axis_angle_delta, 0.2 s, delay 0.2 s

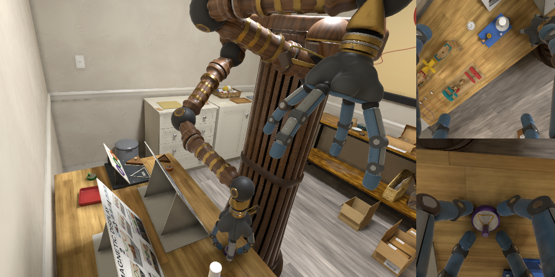R 420 293 28, 0 0 -100, 70 72 0, 56, tips 0 -39 178, 37 0 178, 0 37 178, -37 0 178. L 490 508 581, 21 -1 -98, 0 -100 1, 195, tips 0 110 179, 110 0 179, 0 -110 179, -110 0 179. Base. Camera 898 710 772, -54 -72 -43, -82 56 10

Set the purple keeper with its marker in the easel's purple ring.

right position: 0.0 0.0 -0.5; rotation: 0.67 -0.71 -0.21 0.2; gripper: 5.0; thumb: 0.0 0.3 -0.1; index: -0.5 0.0 -0.1; middle: 0.0 -0.5 -0.1; ring: 0.5 0.0 -0.1
left position: 0.0 0.0 0.0
base: 0.0 0.0 0.0
